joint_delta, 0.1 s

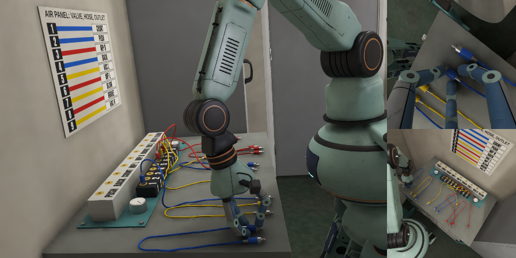R joints -44 44 105 11 41 29, 281 335 869, -27 -3 -96, 96 9 -28, 23, tips 0 -18 146, 17 10 147, -18 10 147. Torso joints 322. Base. Camera 253 1000 1271, 18 -95 -26, -98 -16 -11

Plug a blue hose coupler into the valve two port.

R499503502501494500501t500497502i500500500m500500500
